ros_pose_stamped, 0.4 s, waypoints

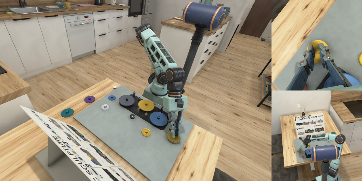R 455 261 811, 33 36 -87, 73 -68 0, 15. Base. Camera 931 282 1372, -69 -38 -61, -54 84 9
pose: {position: {x: 0.4545, y: 0.2608, z: 0.8109}, orientation: {x: -0.886, y: -0.387, z: -0.233, w: 0.103}}
gripper: {position: 0.0147}
base: {forward: 0.0000, left: 0.0000, turn_left: 0.000}

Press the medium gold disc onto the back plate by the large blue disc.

pose: {position: {x: 0.4545, y: 0.2607, z: 0.8654}, orientation: {x: -0.887, y: -0.387, z: -0.232, w: 0.103}}
gripper: {position: 0.0000}
